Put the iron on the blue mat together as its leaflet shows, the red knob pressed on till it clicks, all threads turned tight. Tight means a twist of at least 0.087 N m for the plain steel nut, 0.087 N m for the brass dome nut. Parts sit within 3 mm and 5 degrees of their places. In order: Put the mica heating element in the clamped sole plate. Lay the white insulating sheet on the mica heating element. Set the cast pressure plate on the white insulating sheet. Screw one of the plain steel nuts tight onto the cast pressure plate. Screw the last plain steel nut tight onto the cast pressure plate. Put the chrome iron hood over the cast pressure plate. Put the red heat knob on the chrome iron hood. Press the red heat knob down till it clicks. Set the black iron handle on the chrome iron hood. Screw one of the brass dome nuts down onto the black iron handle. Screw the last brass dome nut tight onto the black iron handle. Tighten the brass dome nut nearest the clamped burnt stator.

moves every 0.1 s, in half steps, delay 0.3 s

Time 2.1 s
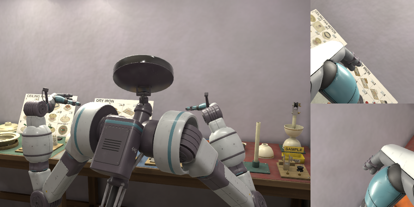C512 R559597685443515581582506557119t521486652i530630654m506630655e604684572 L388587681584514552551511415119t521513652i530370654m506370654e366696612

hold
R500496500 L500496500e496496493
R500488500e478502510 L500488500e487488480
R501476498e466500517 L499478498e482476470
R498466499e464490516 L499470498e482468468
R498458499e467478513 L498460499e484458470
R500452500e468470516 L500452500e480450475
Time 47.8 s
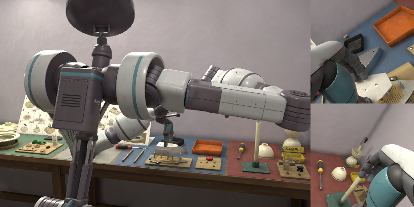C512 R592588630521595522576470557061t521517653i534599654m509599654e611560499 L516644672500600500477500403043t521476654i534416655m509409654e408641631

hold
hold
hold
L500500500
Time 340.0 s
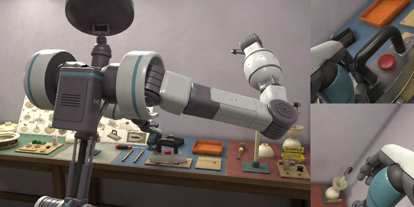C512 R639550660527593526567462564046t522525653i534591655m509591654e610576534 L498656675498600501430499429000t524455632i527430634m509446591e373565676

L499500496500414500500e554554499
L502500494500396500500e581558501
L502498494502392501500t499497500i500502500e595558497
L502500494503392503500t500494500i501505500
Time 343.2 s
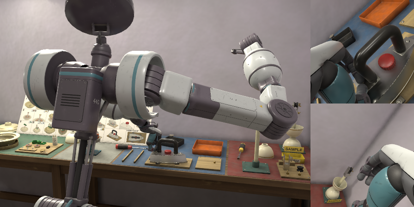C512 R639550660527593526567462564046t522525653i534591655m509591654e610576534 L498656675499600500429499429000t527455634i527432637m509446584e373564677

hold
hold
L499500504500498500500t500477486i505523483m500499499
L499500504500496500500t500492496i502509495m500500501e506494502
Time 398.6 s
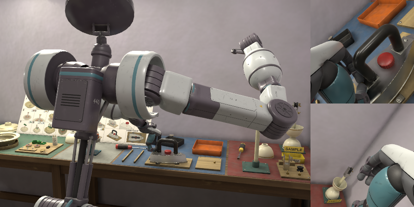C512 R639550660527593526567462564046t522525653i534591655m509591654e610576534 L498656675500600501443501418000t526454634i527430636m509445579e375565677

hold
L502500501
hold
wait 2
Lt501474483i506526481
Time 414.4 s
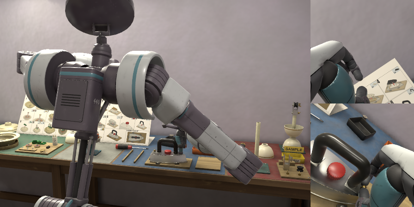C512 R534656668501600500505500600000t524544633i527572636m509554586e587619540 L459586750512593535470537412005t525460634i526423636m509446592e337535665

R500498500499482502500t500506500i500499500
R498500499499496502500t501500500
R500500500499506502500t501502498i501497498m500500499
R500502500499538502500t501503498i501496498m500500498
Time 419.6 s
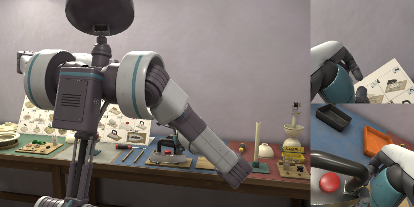C512 R534656667499600500569501573000t524546633i528570636m509554588e569634550 L459586750512593535470537412005t525460634i526423636m509446592e337535665

R504500501498406501500t501496499i500504499
R504500501499394502500
R501500502501396504500t500504500i500496500m500500504
R501498504501404504500i500496501
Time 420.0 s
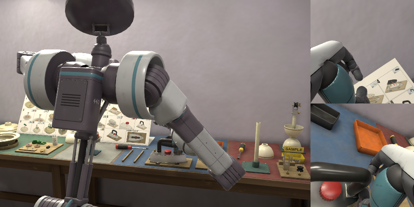C512 R534656667501600499545500589000t524543633i527573636m509554589e578627545 L459586750512593535470537412005t525460634i526423636m509446592e337535665

R501498504501416504500i500496500
R501498502501444504500t500499500i500499499e532454503
R502500501501480504500t501509495i501490494m500500498
R500500500501524502500t503521488i504480487m500500496
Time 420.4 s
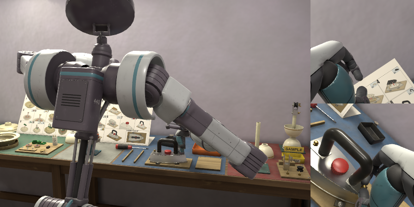C512 R534656668502600499483501598000t524545633i527571636m509554592e591613541 L459586750512593535470537412005t525460634i526423636m509446592e337535665

R501500498499562502500t504524485i505477485
R499500496500586500500t504524485i505477484m500500496
R499500496501600498500t505526483i506474482m500500496
R499498498501608498500t505527482i506473480m500500496
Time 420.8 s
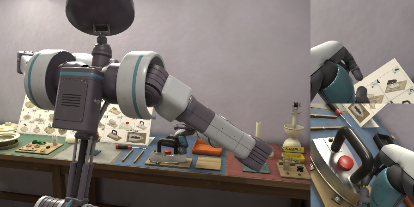C512 R534656668500600499488501599000t524546632i527571635m509554590e590614540 L459586750512593535470537412005t525460634i526423636m509446592e337535665

R498498499501610496500t505528482i506472480m500500496
R496498499501594496500m500500496e415560562
R498498499501552496500m500500496
hold
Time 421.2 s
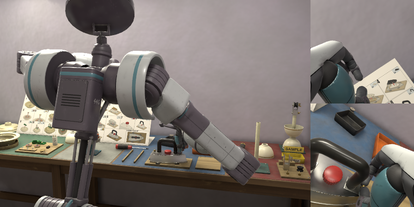C512 R534656667499600499552501585000t524547632i527570635m509554585e574631547 L459586750512593535470537412005t525460634i526423636m509446592e337535665

R500498500499502498500t506528481m500501497
hold
hold
hold
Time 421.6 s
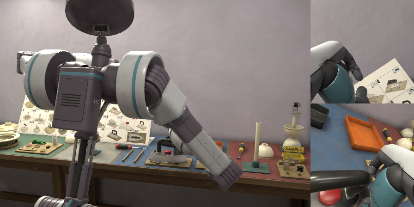C512 R534656667500600500577500564000t523547633i527570636m509554581e568634552 L459586750512593535470537412005t525460634i526423636m509446592e337535665

hold
R501496502
hold
hold
R500500500
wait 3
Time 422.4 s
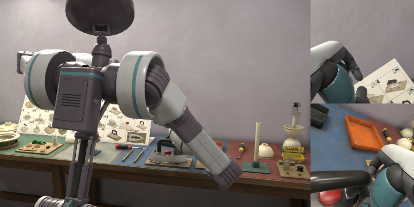C512 R534656667500600500577500564000t523547633i527570636m509555579e568634552 L459586750512593535470537412005t525460634i526423636m509446592e337535665

R499498502500498500500t504521487i504479486
R501498502500490500500t501507497i501493497
R501498504500454500500t500499500i499500500
R503498505500416500500i500501500
R503500503499396502500t501499500e594424444
R501500502499394502500t502506498i501493497m500499513
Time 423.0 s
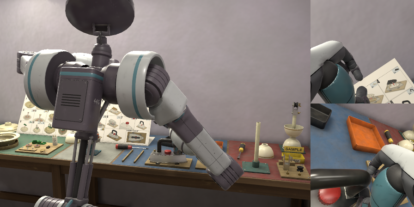C512 R534656667501600500560500580000t523546633i527570637m509555579e572632549 L459586750512593535470537412005t525460634i526423636m509446592e337535665

R501500502501402504500t503518491i503482489m500499510
R501500502500410506500t505528483i506473481m500500505
R501500502501432504500t506531479i507471477m500500496
R502500501501464504500i505471478m500500496
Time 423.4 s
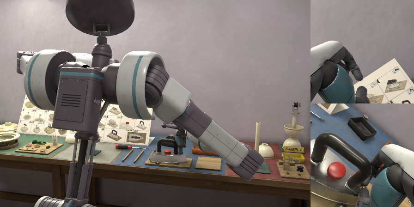C512 R534656668502600500489501599000t523546633i528570636m509554589e589616541 L459586750512593535470537412005t525460634i526423636m509446592e337535665

R502502501499506502500t507531479m500500496
R502502499499550502500m500500496
R503502497500578500500
R501502496501594498500m500500496
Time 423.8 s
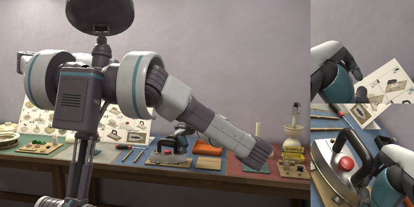C512 R534655668501600500470500595000t523546634i528569636m509554585e593611541 L459586750512593535470537412005t525460634i526423636m509446592e337535665

R501502496501604498500t505526484i505476483m500501498e428574533
R499502498501610498500t502511495i502490495m500501500
R499502498501606498500t500499500i500500499m500500502e406570564
R499502498501570498500i500501500
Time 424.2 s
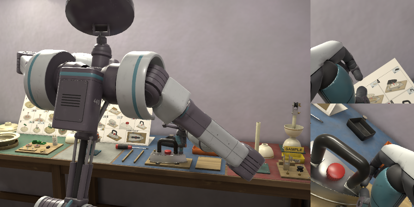C512 R534656667500600500535500594000t523546634i528569637m509554580e582624543 L459586750512593535470537412005t525460634i526423636m509446592e337535665

R500502500499520498500t500498500
R502502501498462499500i499501500
R502502501498418499500t500497500i499503500e577444450
R504502501500398500500t501494499i499507499m500500503
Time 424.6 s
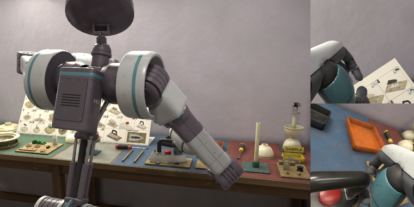C512 R534656667500600501576500566000t522544634i528570637m509554582e569633551 L459586750512593535470537412005t525460634i526423636m509446592e337535665

R504500501499394502500t502505497i501496497m500500511
R501500502499400504500t503519491i503482491m500500508
R501498504500408506500t505530484i506472483m500500501
R499498502500428506500t500502500i500498499m500500503
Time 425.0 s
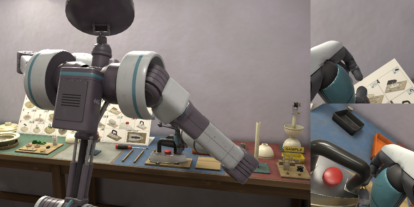C512 R534656667502600499517500599003t523541633i527574636m509554585e585620542 L460586749512593535470537412005t525460634i526423636m509446592e337535665

R499500502501462504500t502513493i503487492m499500500
R500500500501502502500t504523486i505478484m500500498
R499500498499546502500t505528482i506474480m500500496
R499500498500574500500t505529481i506472479m500500496
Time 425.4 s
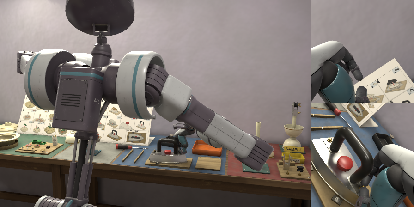C512 R534656668501600500467500594000t524546633i527570635m509554591e593609541 L459586750512593535470537412005t525460634i526423636m509446592e337535665

R497500497501592498500m500500496
R497500497501604498500t504525485i505475483e432574532
R497500497501610498500t501511494i502489493m500499500
R496500499501610498500t500499500i500500499m500500503
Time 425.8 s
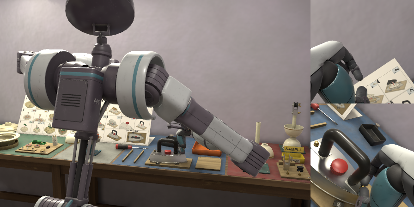C512 R535656667500600500523500597000t524547633i527571636m509554585e587618541 L459586750512593535470537412005t525460634i526423636m509446592e337535665

R496500499501574498500
R498500501501526496500t500499500i500502500e479512523
R501502502499468498500t501498500
R504502501498420499500t501497500i500503500
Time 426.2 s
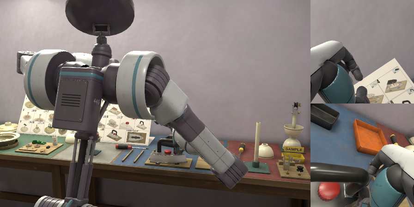C512 R534656667499600501576500565000t524545633i527571636m509554587e570633551 L459586750512593535470537412005t525460634i526423636m509446592e337535665

R504502501498398501500t501496500i500503500e588426443
R503500503499394502500t500499500i500498499m500500506
R501498504501400504500i500495500
R499500502501408504500
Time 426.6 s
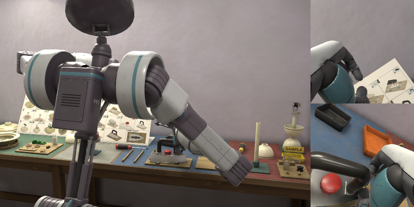C512 R534656667502600499537501593001t525543633i527574636m509554587e582623544 L459586750512593535470537412005t525460634i526423636m509446592e337535665

R501498502501426504500t500502500i500499500
R501498502501458504500t501510496i502492495m500500498
R500500500501498504500t503520490i504483488m500499496
R501500498501542502500t504529482i506475481
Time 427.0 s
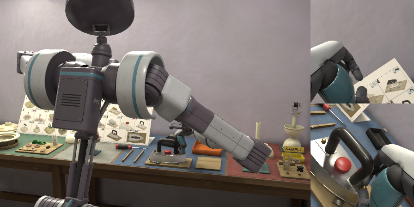C512 R534656668502600500472501596000t524543633i527570636m509554593e593610541 L459586750512593535470537412005t525460634i526423636m509446592e337535665

R499500496500572500500m500500496
R499500496500590500500t504529481i506473480m500500496e453560509
R499500496500602500500t505529481m500500496
R499500498501610498500m500500496
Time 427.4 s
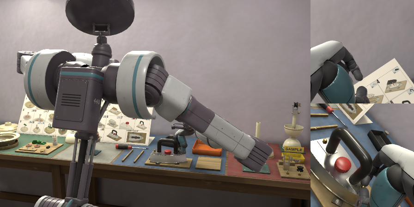C512 R534656668501600500494500600000t524546633i527570635m509553589e590614540 L459586750512593535470537412005t525460634i526423636m509446592e337535665

R497500497501610496500m500500496e405578566
R496500499501580496500
Rm500500496
R499500502498508499500
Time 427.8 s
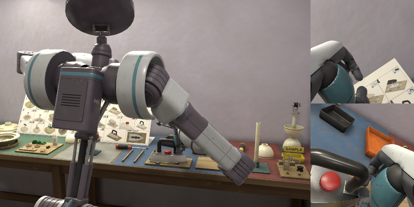C512 R534656667500600500572500569000t524546633i528570636m509554583e574630549 L459586750512593535470537412005t525460634i526423636m509446592e337535665

R500500500
Rm500502498
Rt504526482i505474481
R499500502500498500500t502513493i502487493m500501500
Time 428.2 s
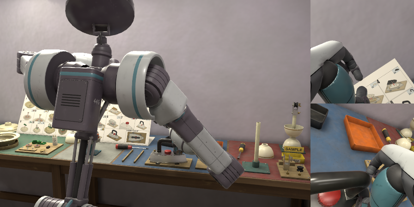C512 R534656667500600500578500563000t524546633i528570636m509554580e570633553 L460586750512593535470537412005t525460634i526423636m509446592e337535665

R499502502500494500500t500499500i500499500m500498501
R499502502500464500500i500501500
R501504504500424500500t500499500e573448451
R501504502499400502500t500499500i500502500
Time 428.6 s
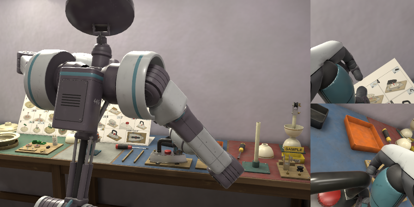C512 R534656667500600500576500565000t524546633i527570636m509555579e570632552 L459586750512593535470537412005t525460634i526423636m509446592e337535665

R504502501499394504500t500502499i500498499m500500506
R503500503501398504500t501505498i501495497m500501512
R503498505501408504500i501494497m500501509
R501498504501424504500t501505498
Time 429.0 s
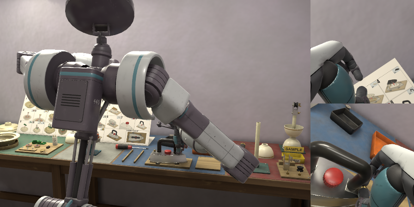C512 R534656667502600499511501599000t524545633i527571636m509553583e586619543 L459586750512593535470537412005t525460634i526423636m509446592e337535665

R501498502501454504500t500505498i500494498m500500499
R502498501501492504500i501494497
R501500498499536502500t500506498
R501500498500568500500t500507497i501493496m500500498
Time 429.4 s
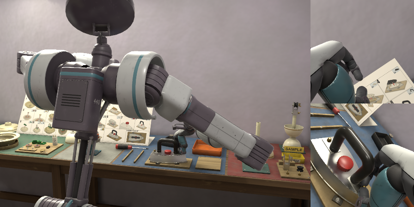C512 R534656668501600500466500594000t525546633i527570636m509554589e594608541 L459586750512593535470537412005t525460634i526423636m509446592e337535665

R499500498500586500500m500501497e458554506
R499500498501600498500t501508496i501492495
R499500498501608496500t501504499i501496498m500500499
R499498498501610496500t501500500i501500500m500499502e407580562
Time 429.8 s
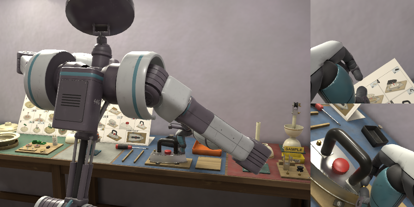C512 R534656668500600499508501600000t524546633i527570636m509554587e589616541 L459586750512593535470537412005t525460634i526423636m509446592e337535665

R496498499501586496500t500499500i500501500
R498500499499540496500t500499500
R500502500499486498500t500499500i499501500
R501502502499434498500t501498500i500502500e563452462
